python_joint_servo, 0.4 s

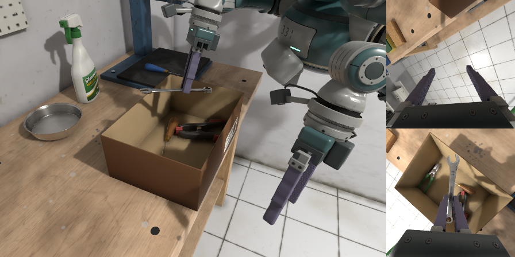R joints 92 3 -70 70 -108 95 74, 437 20 1062, 29 13 -95, -18 -97 -18, 12. L joints 93 71 -83 101 -103 87 -37, 396 359 1023, 31 13 -94, -86 -38 -34, 80. Torso joints 571. Camera 638 529 1368, -32 -72 -62, -93 37 5
right.servo_j([1.597, 0.059, -1.220, 1.214, -1.888, 1.662, 1.300])
right.gripper.move(0.012)
left.servo_j([1.622, 1.231, -1.447, 1.756, -1.797, 1.527, -0.645])
left.gripper.move(0.080)
torso.move(0.571)

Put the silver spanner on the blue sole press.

right.servo_j([1.536, 0.424, -1.186, 1.588, -1.868, 1.726, 1.399])
right.gripper.move(0.000)
